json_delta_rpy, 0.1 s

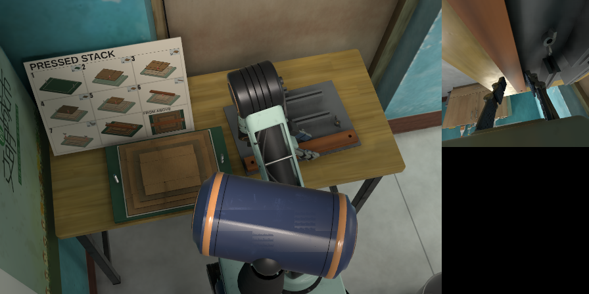R 386 -163 788, 4 -67 -74, 100 8 -1, 52. Camera -247 237 2163, 44 -10 -89, -21 -98 0

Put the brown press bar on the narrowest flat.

{}
